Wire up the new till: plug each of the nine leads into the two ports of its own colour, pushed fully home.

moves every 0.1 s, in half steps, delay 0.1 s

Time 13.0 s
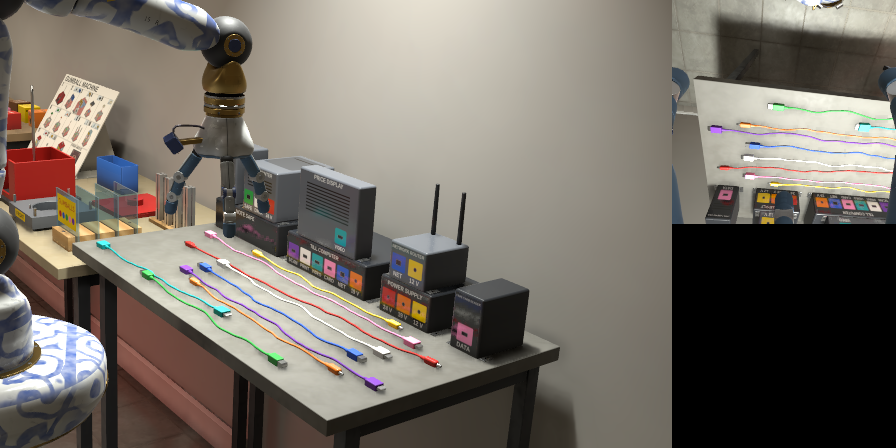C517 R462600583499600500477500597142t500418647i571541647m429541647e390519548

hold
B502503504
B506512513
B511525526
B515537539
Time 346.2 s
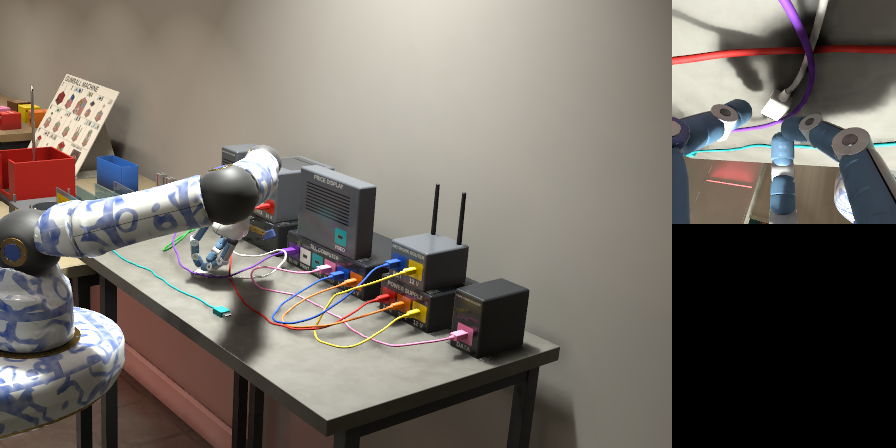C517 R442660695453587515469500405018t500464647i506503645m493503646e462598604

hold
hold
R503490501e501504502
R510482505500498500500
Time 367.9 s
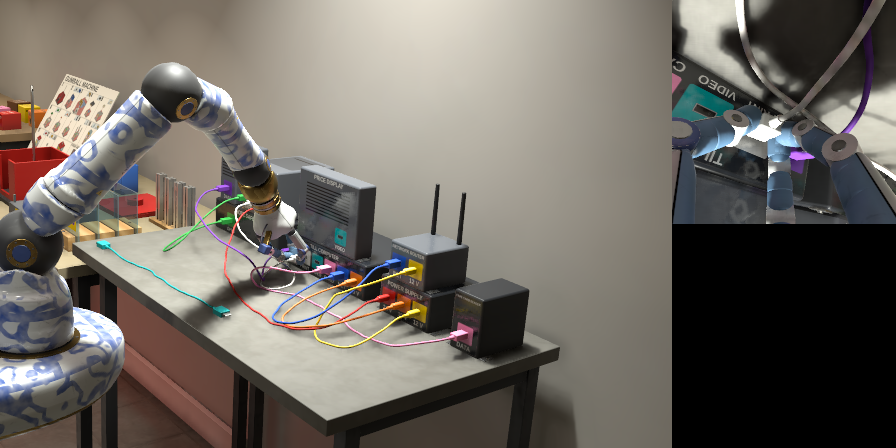C517 R486659712531584544426492567008t500473646i500501645m492500648e437561621

Rt500533482i466479461
hold
hold
R509502507496498495500t500537477i462477452m547477445
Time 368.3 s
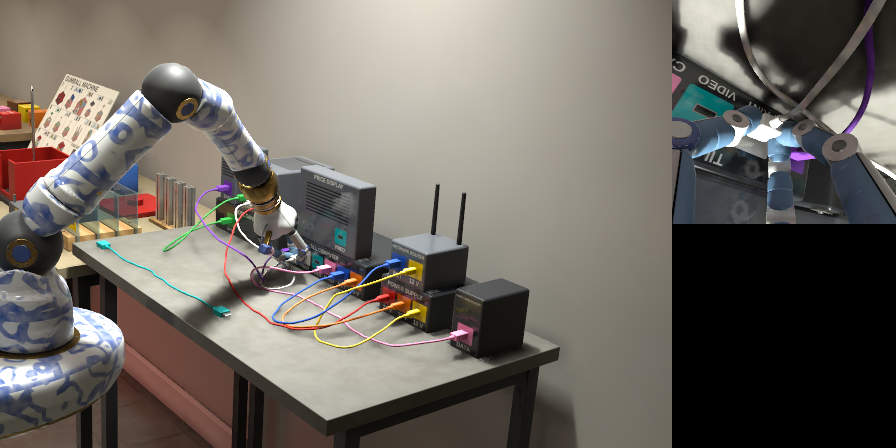C517 R486659712531584544426492567008t500473645i500501645m492500648e437561621

R512502511494498494500t500539476i461477449m547477442
R515500512501500504500t500539475
R519500512510498509500
R519502510507492502500
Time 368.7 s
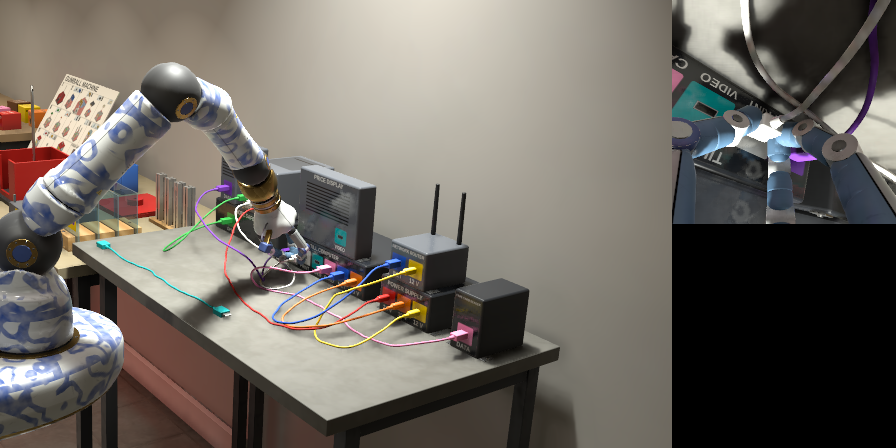C517 R487659712530585543426492567008t500474645i500501645m492500648e439563621

R513504508502490493500t500538476m548477441
R515504512500502494500
R514502514499514498500i462475449
R515502514498504501500
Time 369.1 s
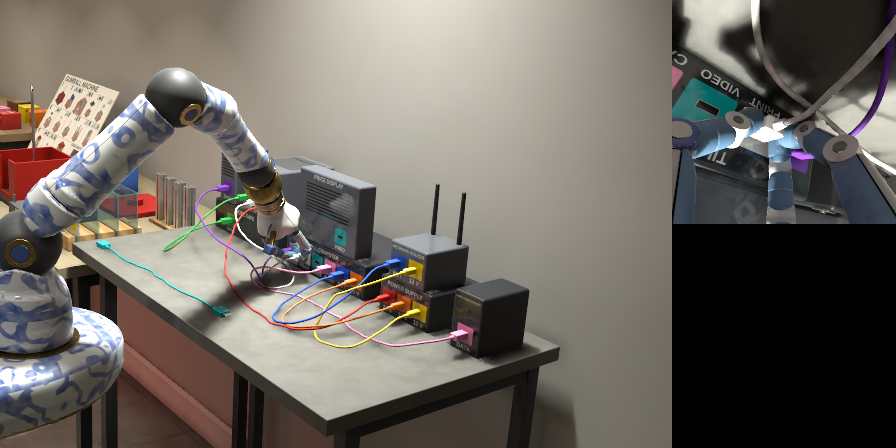C517 R487659713532584544426493567008t500475644i500503645m492501648e437562623

R516502509500490500500
hold
R514504510501500497500
R509502507
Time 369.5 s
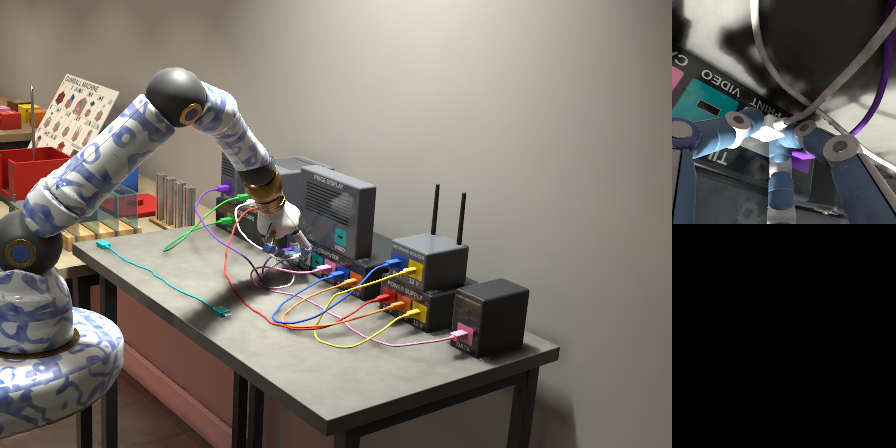C517 R488659713530584544425492566008t500475644i500503645m492501648e438563622

R503502503
R503502503
hold
hold
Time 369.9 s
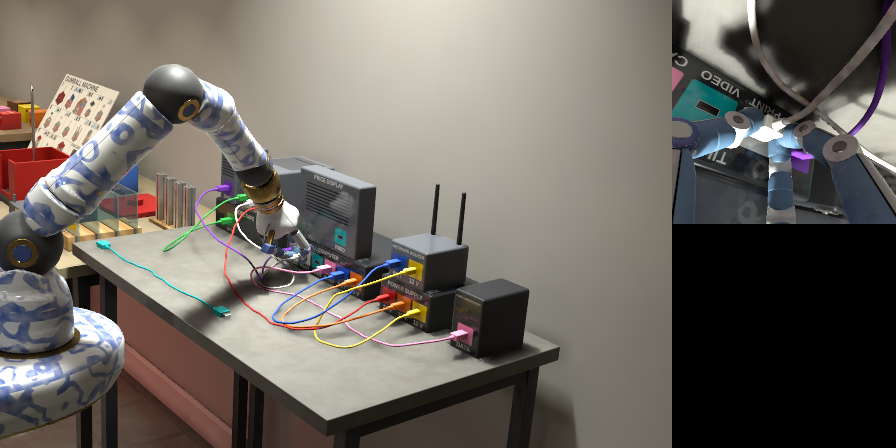C517 R487659713532584544426493567008t500475644i499502645m492501648e437562622

Rt500503497i486489486m526489480
Rt500477499i504500500m505501496
Rt500476498
Rt500475498i502501500
Rt500496501
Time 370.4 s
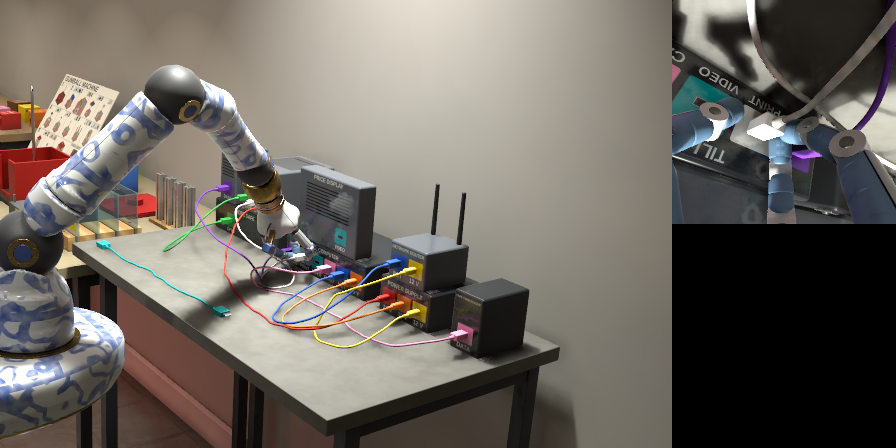C517 R488659713531584544426493566026t500452643i504504645m492502647e438562623

Rt500508503
Rt500513504
Rt500509502
hold
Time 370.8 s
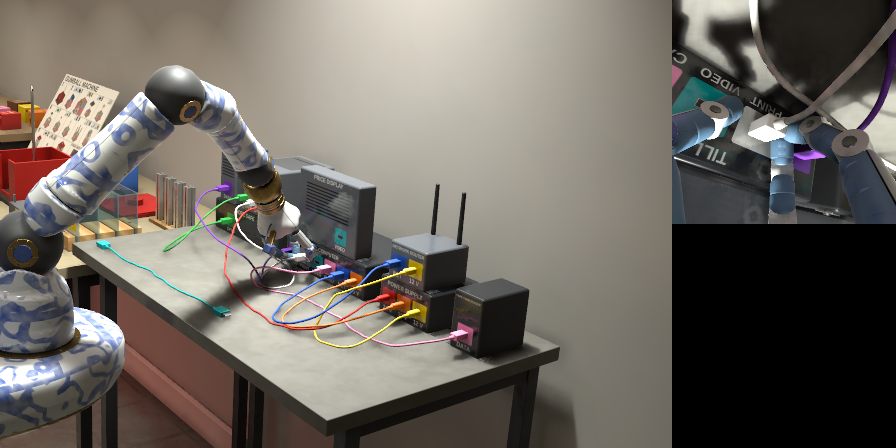C517 R488659713531584544425493566020t500461646i505504645m492503647e438562622

Rt500502500
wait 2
R491486493
R478472485
R463456473
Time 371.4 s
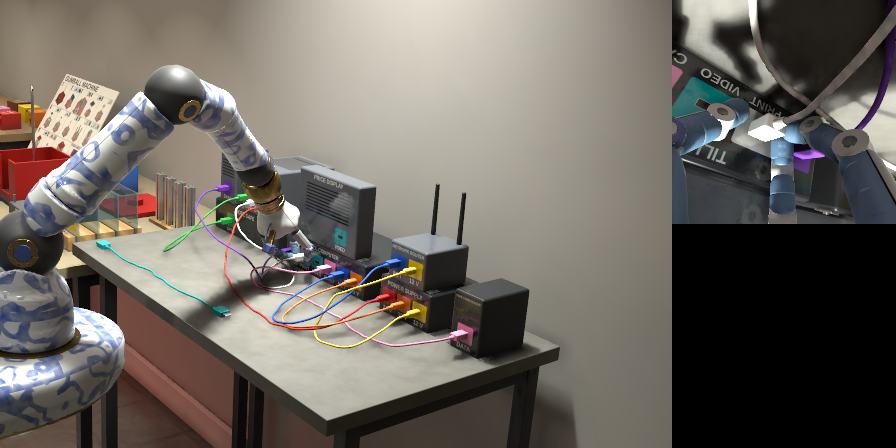C517 R486657712531584544425493566019t500462646i505504646m492503646e435560621

R451448469498498501500
R433452473498488501500
R418464484498478501500
R413484501496470501500m503500498
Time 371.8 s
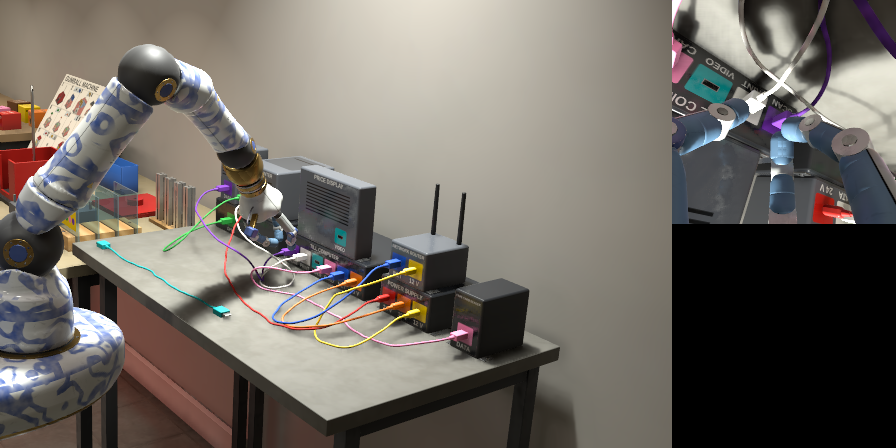C517 R474646706529584546422493562019t500462646i506503646m493502646e425551612

R415502517496464499500
R418510525496462499500
R418510525496462501500
R418510525498462501500e530518494
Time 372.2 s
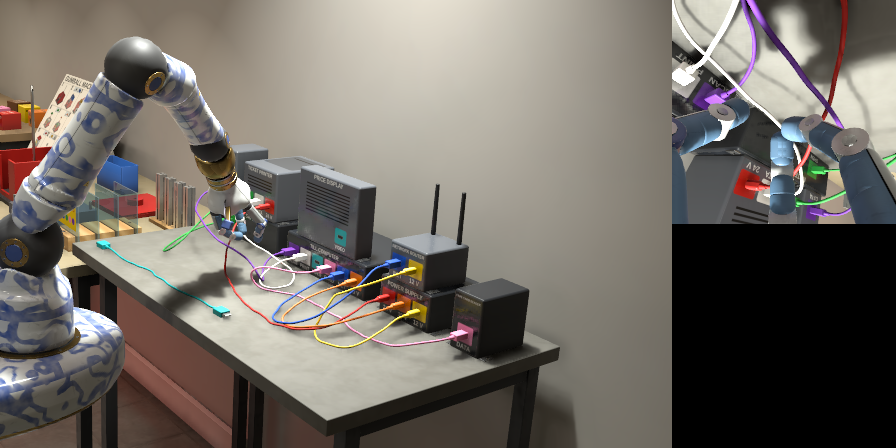C517 R455646710518585550409496540019t500462646i506503646m493502645e426551611

R419510524498462501500e530520500
R420508526498462501500e528518507
R418508525498462501500e526520514
R419508524497462499500e526520519
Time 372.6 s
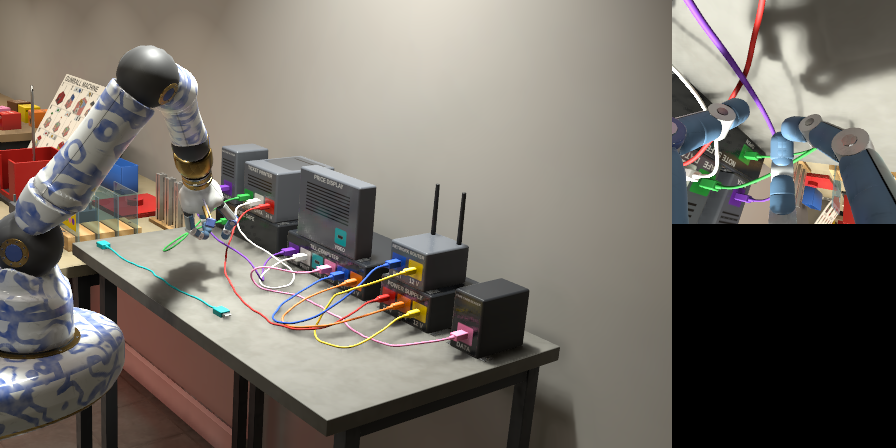C517 R437648716504586551401496513019t500462646i506503646m493502645e431555612

R420508526497462499500e527524522
R420508526499464498500e527524529
R419508524500464500500e524524532
R418508525498462501500e522526539
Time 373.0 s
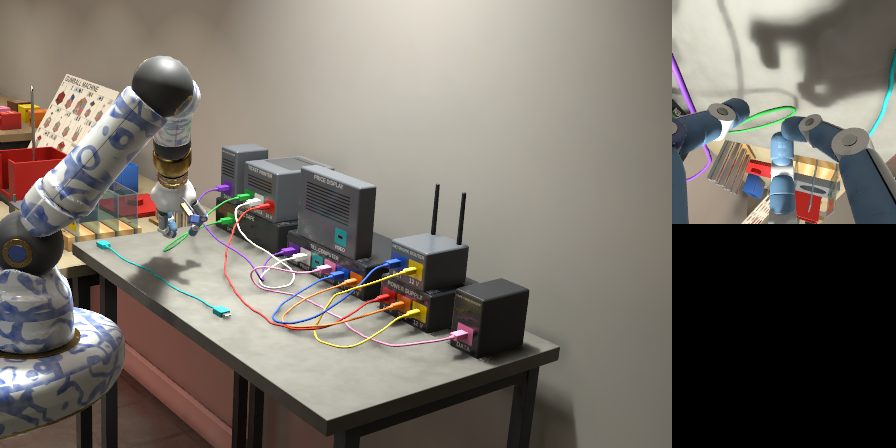C517 R419650721491586549401498485019t500462646i506503646m493502645e436560618

R420508526497462499500e520530544
R420508526499464498500e517530549
R420508526499464498500
R420510526499462498500
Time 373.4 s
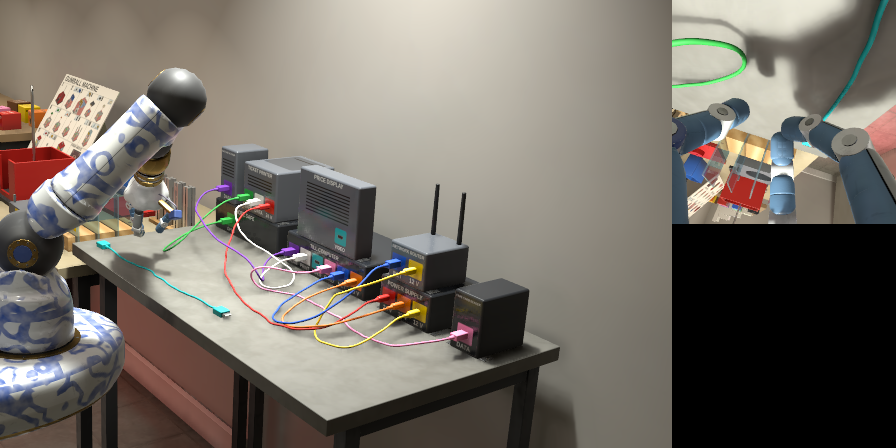C517 R401652727478587544409499458019t500462646i506503646m493502645e439566629

R422512525499464498500
R429516521502468499500
R443520518502474499500
R466526512500482500500
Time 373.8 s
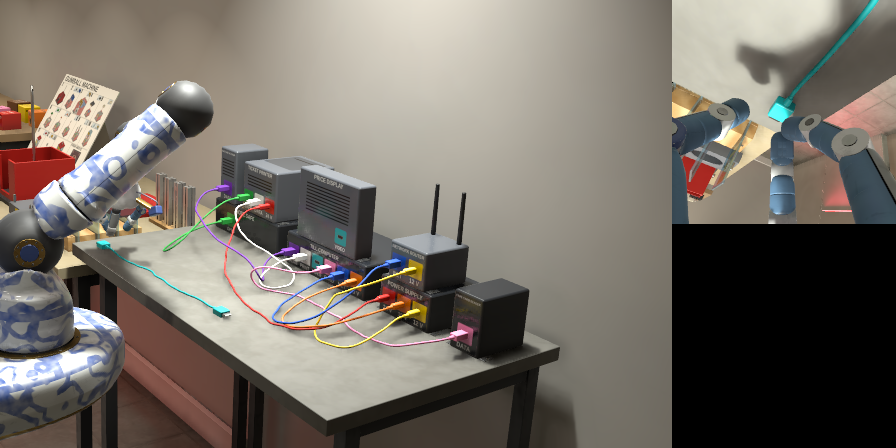C517 R384656731469588537423500436019t500462646i506503646m493502645e440573642

R483528506500492500500
R494518500
hold
hold
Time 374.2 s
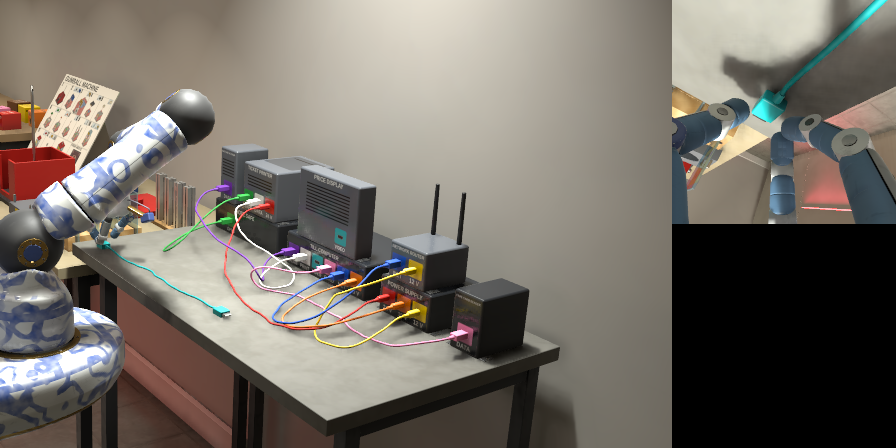C517 R380660732467588535427500432019t500462646i506503646m493502645e440575645

hold
R498500501
R494500502500506500500
R492502503501510502500
R494506502501508502500
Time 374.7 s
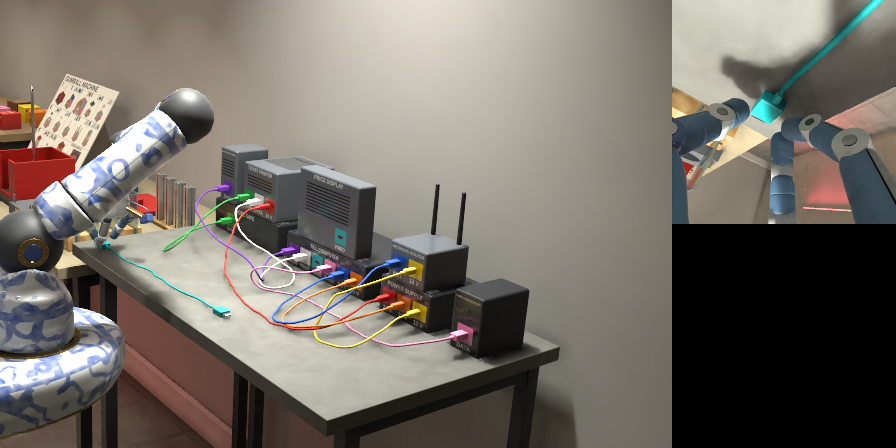C517 R379660733468588536425500434019t500462646i506503646m493502645e438573645

R500510500
R500510500
R500510500
R500510500
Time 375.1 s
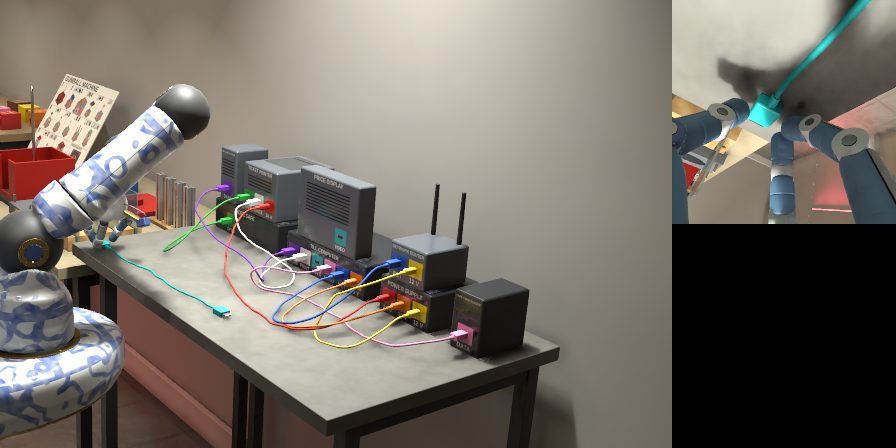C517 R379663733468587537423500436019t500462646i506503646m493502645e438573646

R500506500
R500504500
R500506500
R500508500
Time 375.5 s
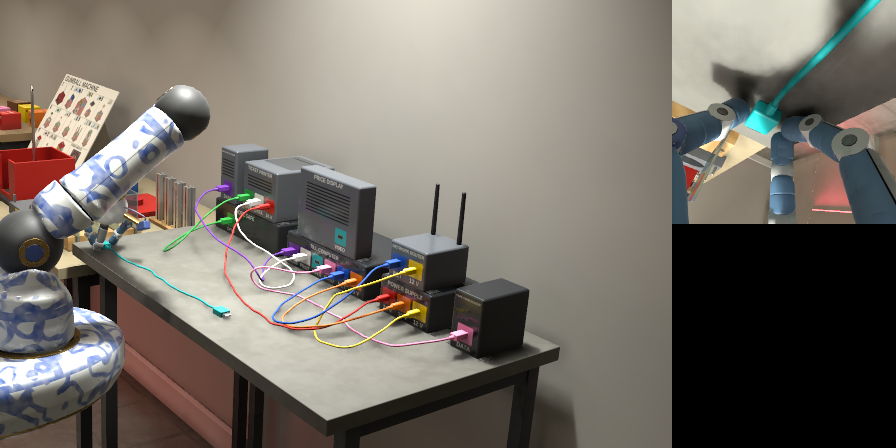C517 R379664733468587537423500436019t500462646i506503646m493502645e438574647

R501506497
R500500500i498499499
Ri497499498
Ri498499499
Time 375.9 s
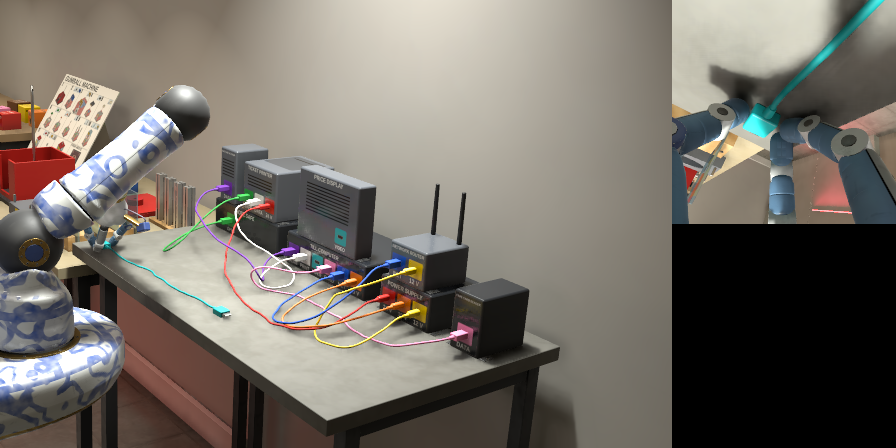C517 R379665733469587537423500436018t500462646i505502645m492502645e437574647

Ri498500499
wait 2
Rt500502500i501501502m501502501
R501504497t500504500i499500502m503500501
Rt500504500
R502506499t500504500i499500501m505499500
Rt500505500i500500501
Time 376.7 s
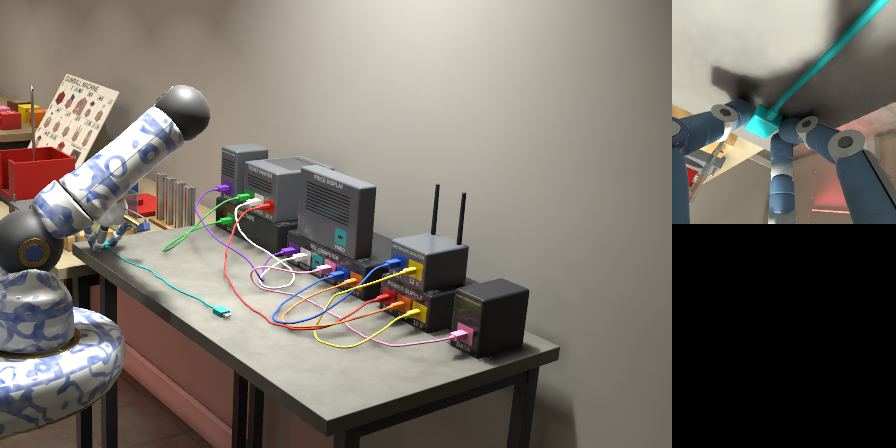C517 R379665733469587537423500436016t500466646i503502646m491503648e438573646

hold
Rt500505500
R500504500t500507498i493495495m514494492
R501490497500502500500t500524490i475485478m532484474
R505470496500504500500t500537479i463478456m544477451
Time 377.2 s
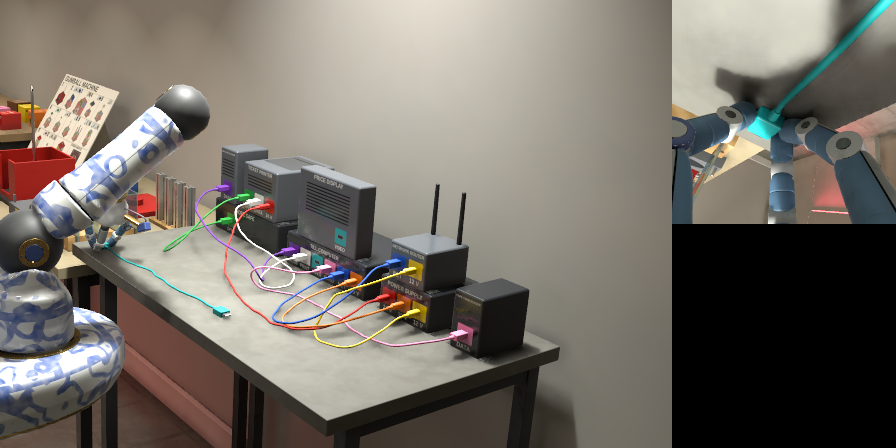C517 R380664733469587538423500436012t500469646i503501646m493502648e437573646

R520448491500514500500t500538478i461478452m544477447
R538438487500524500500t500532483i465480462m540479457
R546434481500532500500t500527487i468481468m537481464
R554434479498536501500t500531484i465479462m540479457
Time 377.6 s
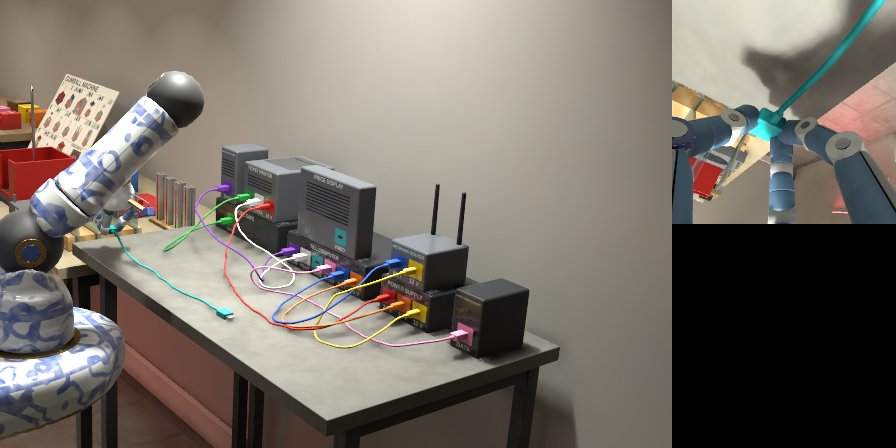C517 R387651730476587543414501450010t500471645i502502645m493502647e434563635

R555436476498536501500t500535481i463478456m543477451
R556438478500536500500t500538477i461477449m545476443
R556442478500538500500
R557446476500538500500
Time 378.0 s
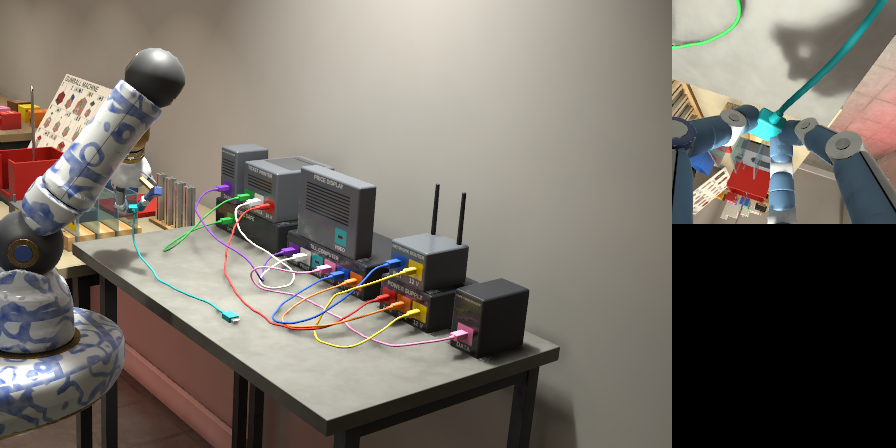C517 R400637725488587547403500476009t500472645i502502645m493501647e427554621

R561454468499536498500m545476444
R563462463499536498500
R567474455500538500500
R569484450500538500500
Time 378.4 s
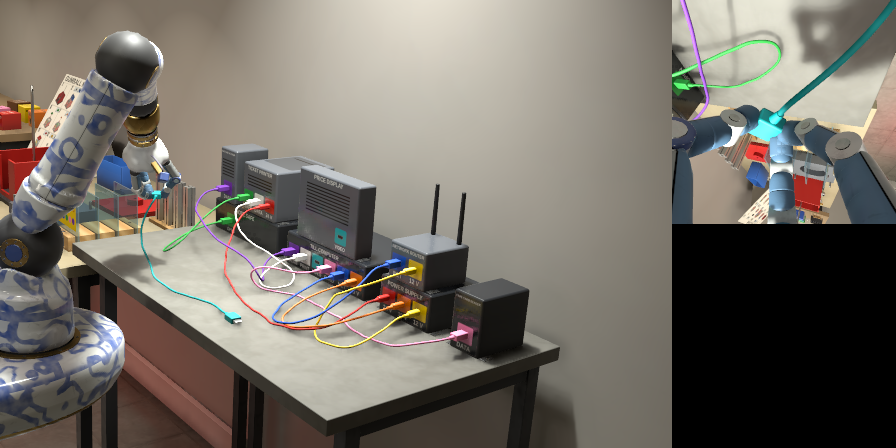C517 R414628717502587549400500504009t500472645i502502645m493501647e419548609

R573494442500536500500t500537478
R575502437498536501500
R579504434497536499500
R577504435499538498500
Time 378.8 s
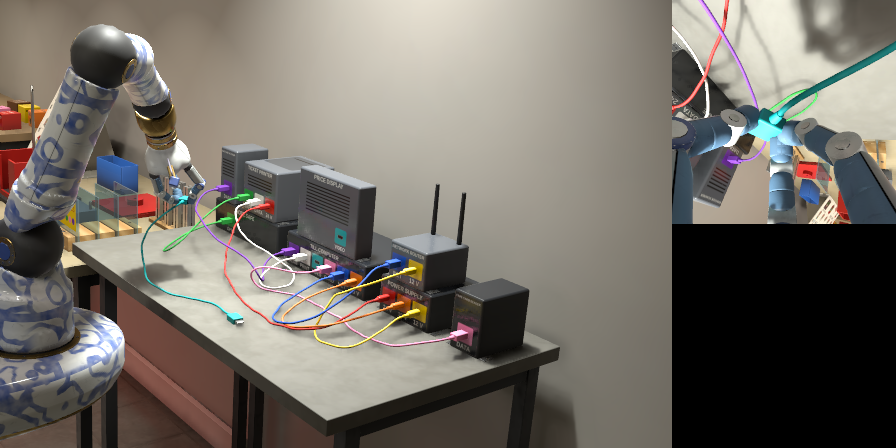C517 R431627704515587546405500531009t500472645i502502645m493501647e413546598

R577504435500538500500
R579502436500536500500
R584498445499536498500t500534481i463478456m543478450
R587496459500534500500t500537478i461477450m545476444
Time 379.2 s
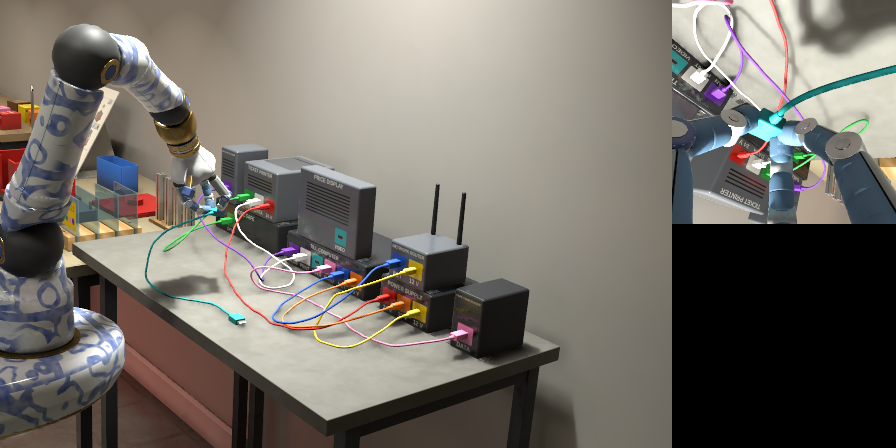C517 R450628690527587541417500556009t500472645i502502645m493502647e409545592

R591512481500528500500
R594532501502520499500
R588546520502518499500
R584552528503518501500
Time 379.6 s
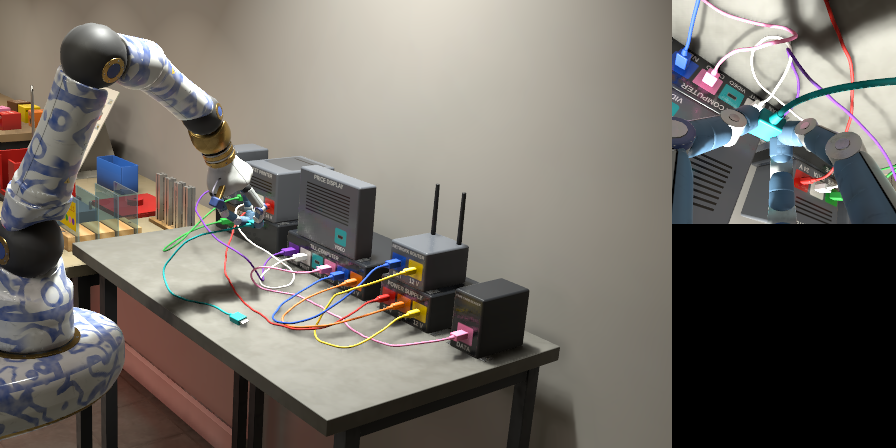C517 R469635689533587536428498570009t500472645i501502644m493501647e415546600

R577558539504516501500e574534552
R570564543504514499500e574540552
R554564538501510497500
R535560528501506497500
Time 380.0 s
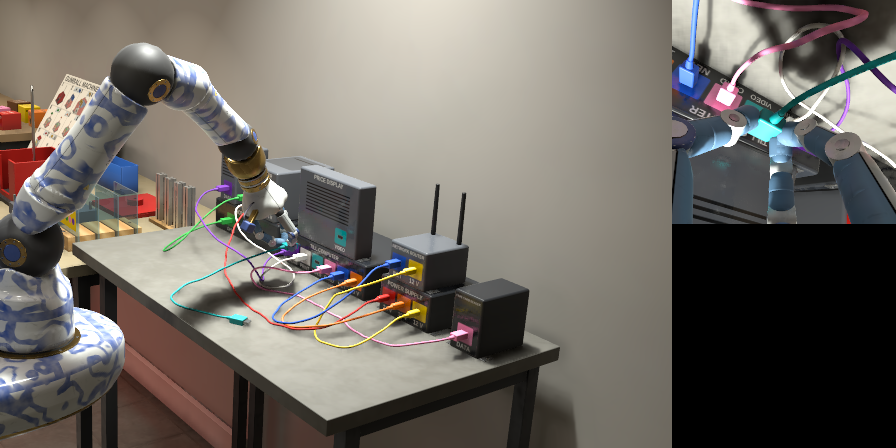C517 R485649696535588533436496577009t500472645i501502644m493501647e430555610

R521550518
R511538513
R505520507
Rt500533482i465478459m543478453
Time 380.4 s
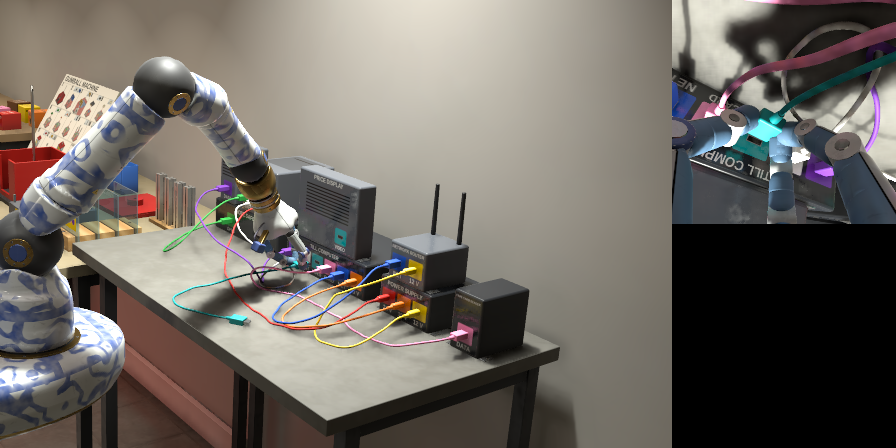C517 R488658699536587533437497578009t500472645i501502644m493501647e435558615

R498500501500500500500t500528487i469481468m539481462
Rt500527487i470481469m538481463
R501500502t500526488i470482470m537481465
R503498503500498500500t500525489i471482472m536482467
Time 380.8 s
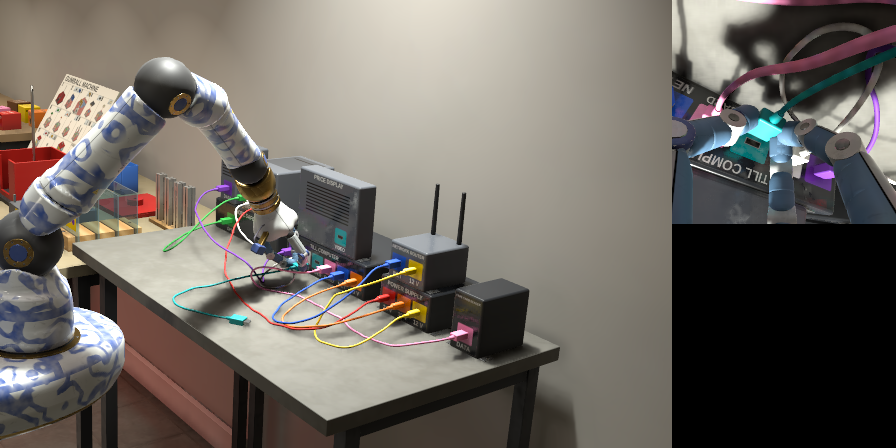C517 R488658699536587533437497578010t500471645i501502645m493501648e435558615

R506498504499494503500t500524489i472483473m536482468
R506498506499494503500t500524490i473483474m535483469
R507500508501494502500i473483475m534483470
R505500507501494502500t500523490
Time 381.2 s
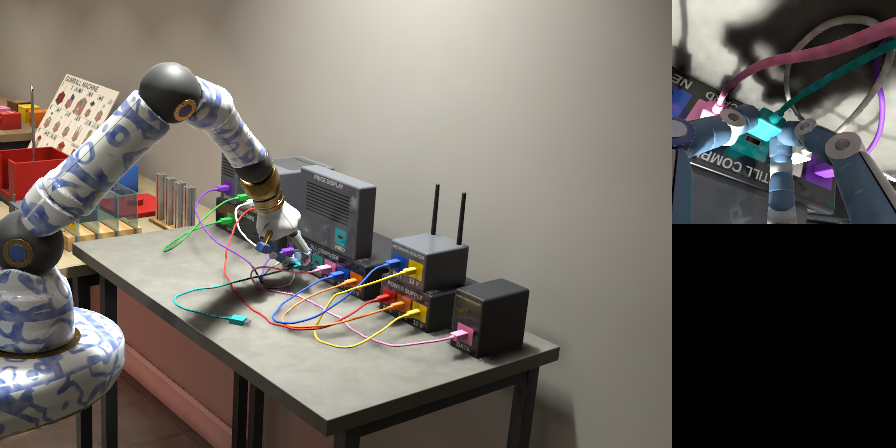C517 R489657700534588534434496575010t500471645i501502645m493501648e438561614

R506500504499494503500i474484476m534483471
R506498506499494503500
R507498508499494503500t500523490
R507500508
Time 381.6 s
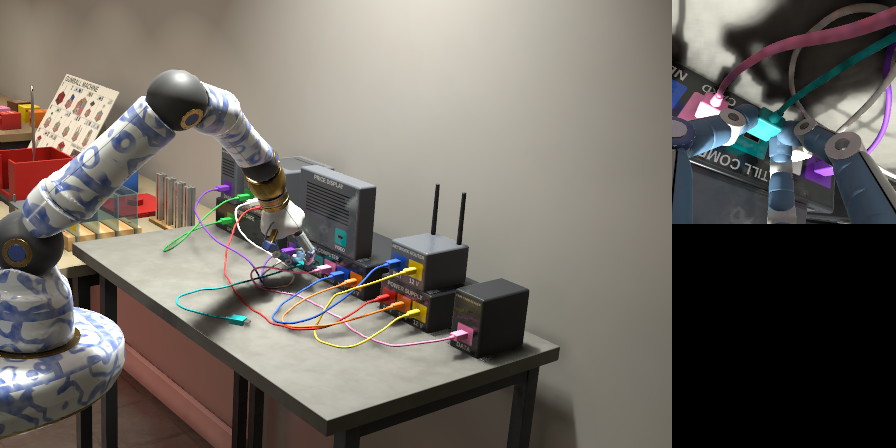C517 R490657702530589535431495572010t500471645i501502645m493501648e441563613

R507500508500498500500
R506500506m533484471
R508502506
R509502507
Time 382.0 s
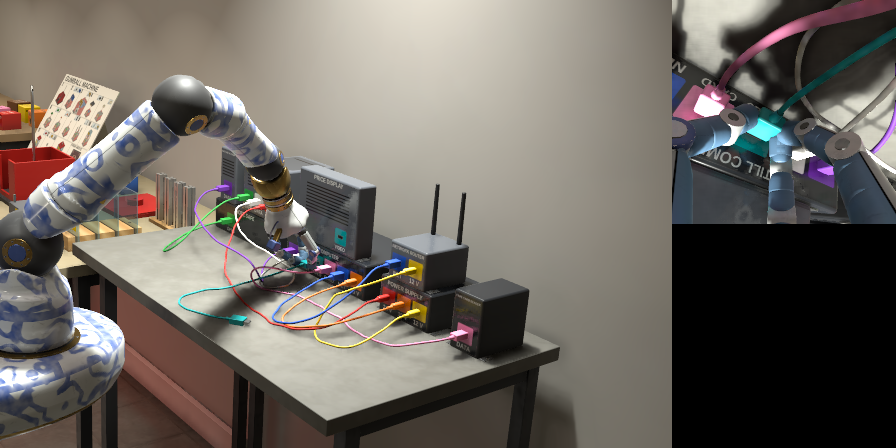C517 R492658703530589535430495571010t500471645i502502645m493501648e442565614

R509500507
R499500498t500527487i470482469m538481464
hold
hold
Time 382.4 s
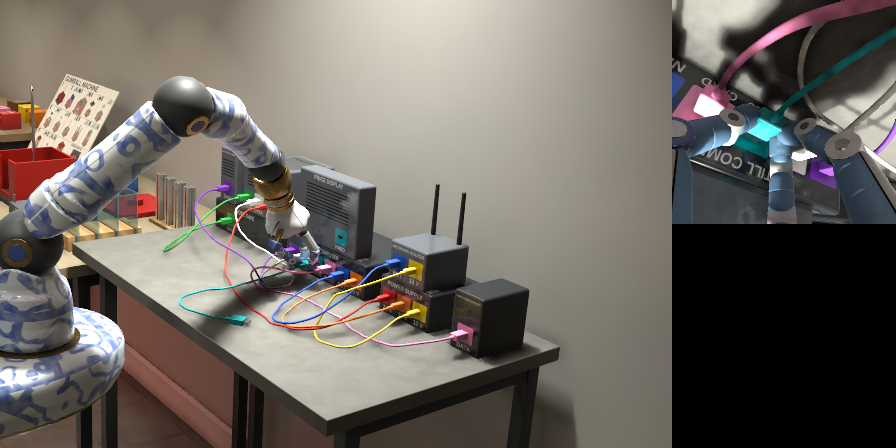C517 R492658703530589535430495571010t500471645i501502645m493501648e442565614

R500500500
hold
hold
R504500499t500523491i474484477m533484472
R506500498
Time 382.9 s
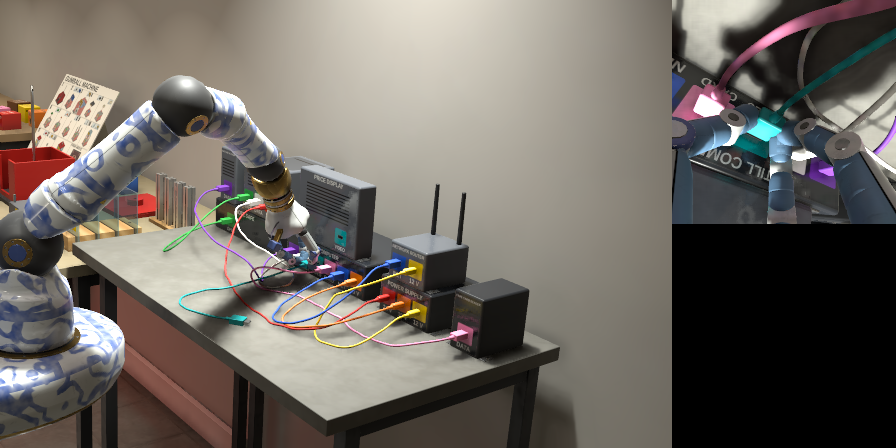C517 R492658703530589535430495571010t500471645i502502645m493501648e442565614

R503500503t500524489i473483474m535483469
R499500509t500527487i469482469m537481464
R502500506t500531484i467480464m540480459
R507500502t500532483i466480462m541479456
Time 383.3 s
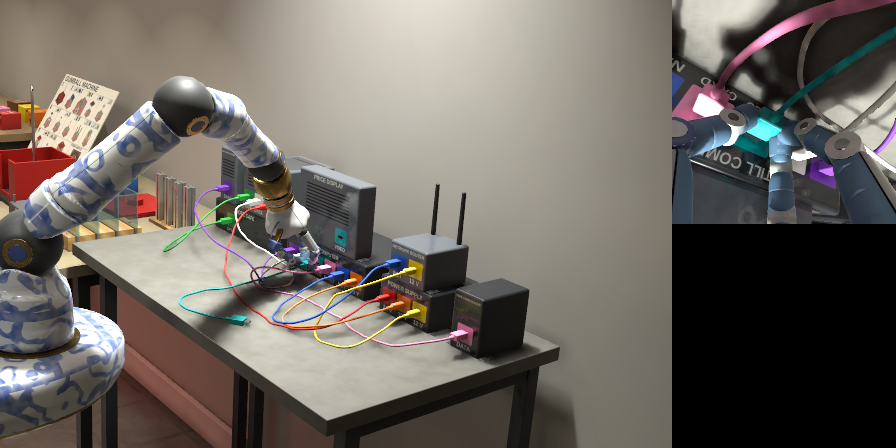C517 R492658703530589535430495572010t500471645i501502645m493501648e442565615

hold
R506500506
Rt500531484i466479462
R506500504
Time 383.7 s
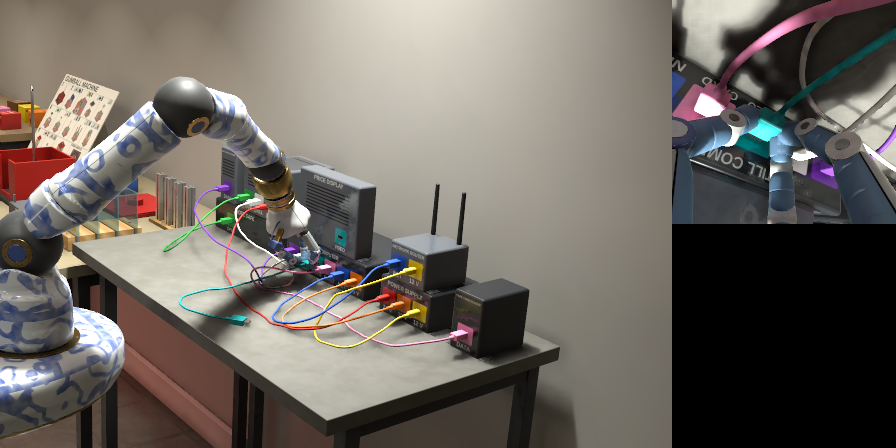C517 R492658703530589535430495572010t500472645i501502645m493501648e443566615

hold
hold
R510500509497498497500t500536479i462477453m544477447
R513502512496498495500t500537478i462477450m545477444
R515502512503500501500
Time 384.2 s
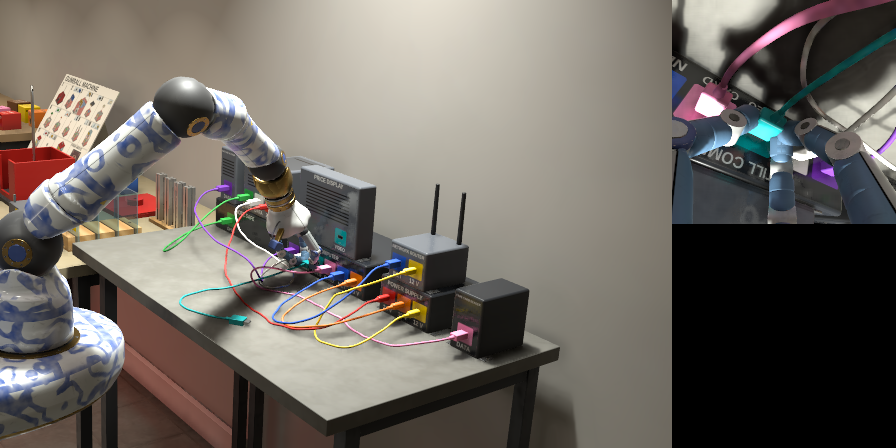C517 R493658704530589533430497571009t500472645i502502645m493501647e443566616

R517500511510498509500t500537478i461476450
R517502511508492504500
R517504511502490493500
R513502512499502492500
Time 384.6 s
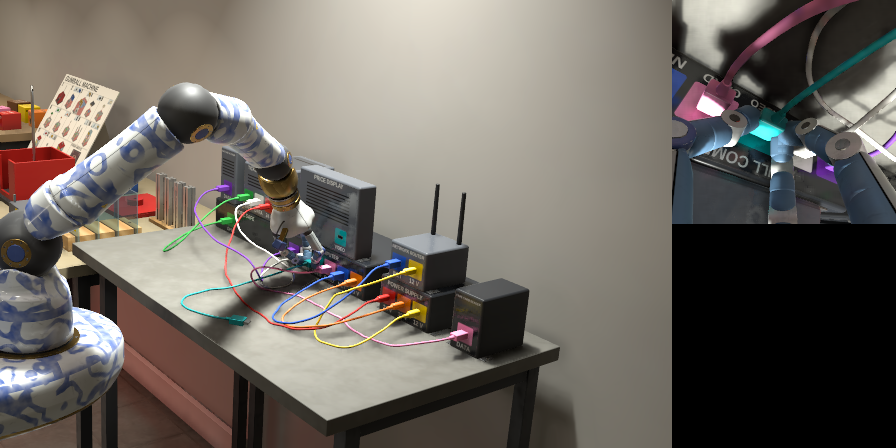C517 R494658704527589537429493570009t500473644i501503645m493502648e445568614

R514500516499514498500m545476443
R514500514500504500500
R514500510502488499500
R514502510502490499500
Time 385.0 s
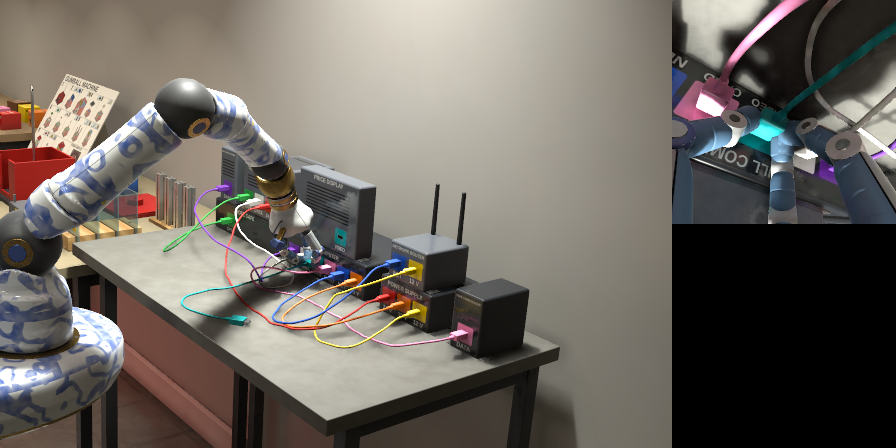C517 R494658705530589534431495573009t500473644i502503645m493502647e444567616

R512502511501498497500
R506500506501500497500
R503500503
R503500503
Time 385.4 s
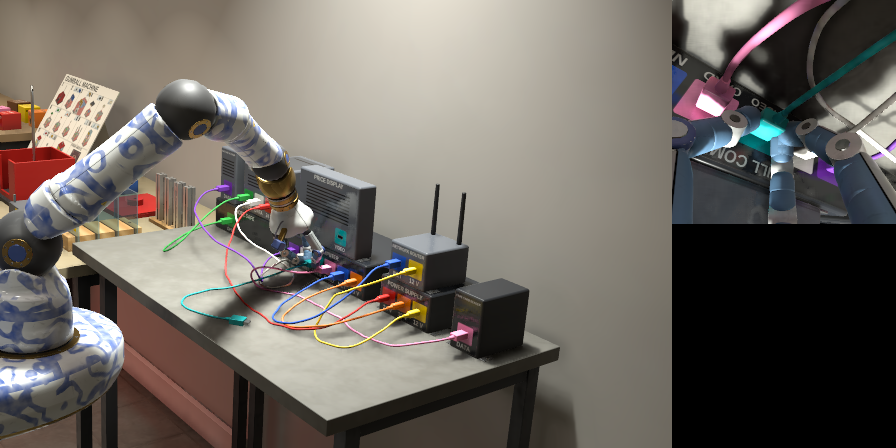C517 R494658705530589535431495572009t500473644i501503645m493502648e443566616

hold
hold
Rt500499499i487490488m522489483
Rt500486500i503499499m503500496
Rt500482500
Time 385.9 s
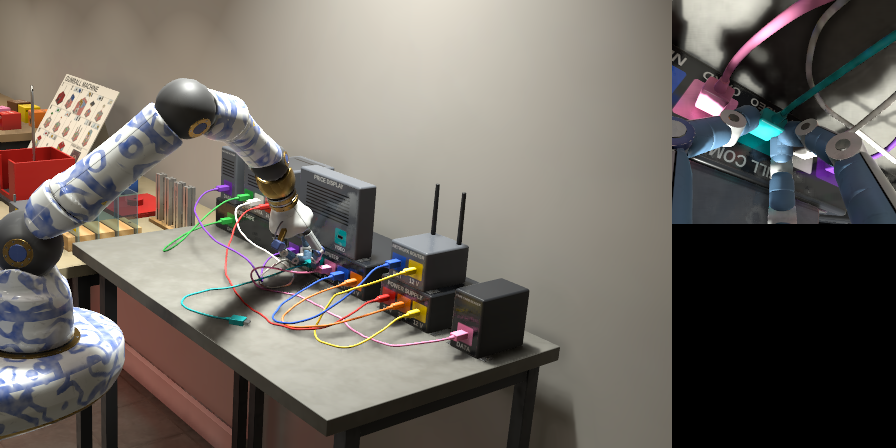C517 R494658705530589535430495571013t500468644i503502644m493501647e443566616

Rt500484500
Rt500499501m506501496
Rt500506501m508501495
Rt500513501i497499499m509501495
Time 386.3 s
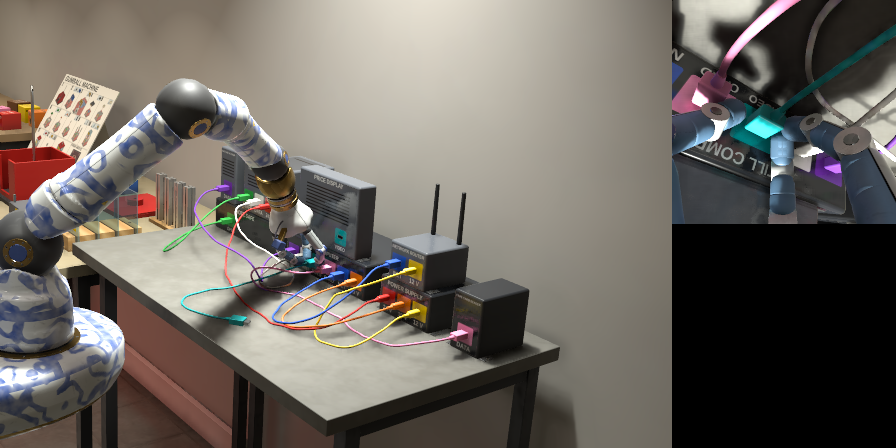C517 R494658705530589536430495571019t500462644i507504645m495503644e443566616

Rm510500494
Rm510498496
Rm504498499
Rm501498500
Rm500498500
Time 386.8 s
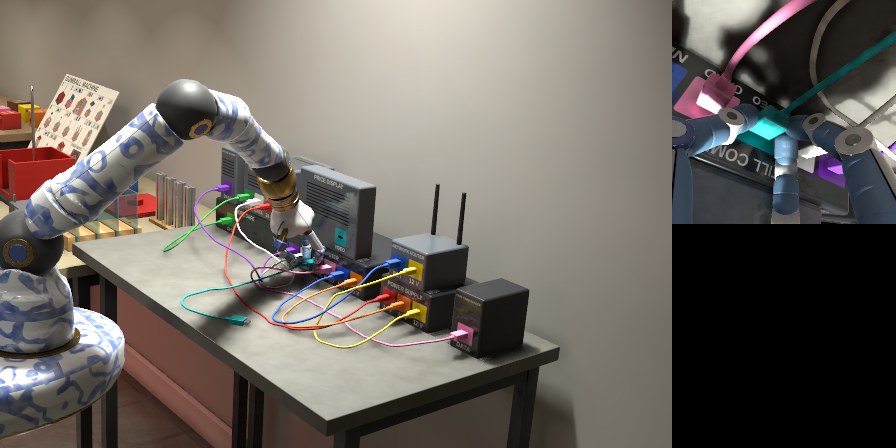C517 R494658705530589536430495571014t500470645i508505646m495504645e443567616

Rt500497501
Rt500492501
Rt500488500
Rm502498499
Rt500498500m504497498
Rt500501500m505497497
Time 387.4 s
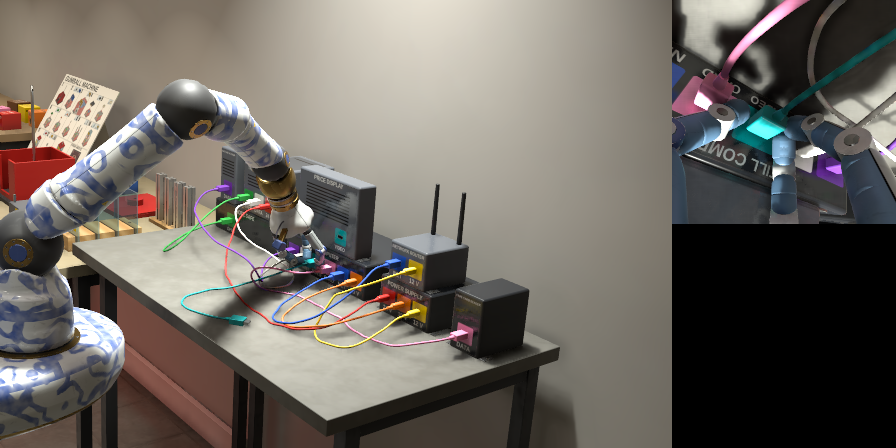C517 R494658705530589536430495571019t500462645i507504646m495503645e443567616

Rt500504501m506497496
Rt500506500m503499498
Rt500503500m502499499
Rt500500499
